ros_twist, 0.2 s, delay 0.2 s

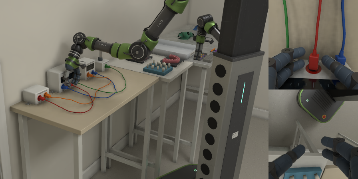R 334 -212 124, -15 29 -94, -69 65 31, 27, tips 0 -22 146, 12 22 147, -12 21 147. L 515 571 43, 4 2 -100, -38 93 0, 27, tips 0 23 146, 12 -22 147, -12 -21 147. Base. Camera -1089 1409 769, 72 -57 -39, -60 -79 5

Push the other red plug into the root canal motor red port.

right_twist: {linear: {x: 0.000, y: 0.000, z: 0.000}, angular: {x: 0.00, y: 0.00, z: 0.00}}
right_gripper: {position: 0.026}
right_thumb: {thumb_x: 0.000, thumb_y: 0.000, thumb_z: 0.000}
right_index: {index_x: 0.000, index_y: 0.000, index_z: 0.000}
right_middle: {middle_x: 0.000, middle_y: 0.000, middle_z: 0.000}
left_twist: {linear: {x: -0.087, y: -0.093, z: 0.105}, angular: {x: -0.07, y: 0.01, z: -0.11}}
left_gripper: {position: 0.027}
left_thumb: {thumb_x: 0.000, thumb_y: 0.000, thumb_z: 0.000}
left_index: {index_x: 0.000, index_y: 0.000, index_z: 0.000}
left_middle: {middle_x: 0.000, middle_y: 0.000, middle_z: 0.000}
cmd_vel: {linear: {x: 0.000, y: 0.000}, angular: {z: 0.00}}
